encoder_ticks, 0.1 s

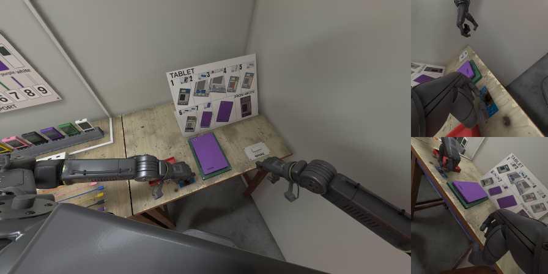R joints 25 59 -57 121 48 -44 6, 403 -148 63, 3 4 -100, 63 78 5, 16, tips 14 19 90, 14 60 92, 6 36 63, -9 33 55, -18 33 50. L joints 28 64 -76 124 31 -32 17, 333 148 13, 3 -3 -100, -57 82 -4, 5, tips 15 -27 91, 15 -52 92, 5 -36 62, -8 -34 55, -18 -33 50. Torso joints 781. Base. Head 13 54. Camera 123 16 641, 57 13 -81, 22 -97 0
2337,2716,1402,3427,2596,1545,2112,16,14,19,90,14,60,92,6,36,63,-9,33,55,-18,33,50,2363,2778,1182,3457,2403,1685,2245,5,15,-27,91,15,-52,92,5,-36,62,-8,-34,55,-18,-33,50,781,0,0,2048,2195,2667

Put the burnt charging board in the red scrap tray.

2337,2716,1402,3427,2596,1545,2112,16,14,19,90,13,59,92,6,36,62,-9,33,55,-18,32,49,2355,2765,1179,3433,2395,1698,2241,5,15,-27,90,15,-52,92,5,-37,63,-8,-34,55,-18,-33,50,781,0,0,2048,2194,2667
